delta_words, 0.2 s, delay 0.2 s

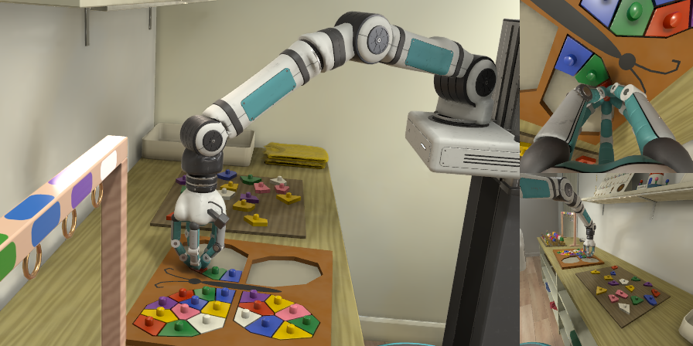R -85 519 1119, 1 100 -1, -90 1 44, 9, tips 0 -10 147, 11 -3 147, 8 11 146, -8 11 146, -11 -3 146. Base. Camera 1313, 2 28 96, 100 -7 0

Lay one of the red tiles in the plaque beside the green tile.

R right 0 open 4t500498499i502500500m501502500r499501500l497499500 B500500500
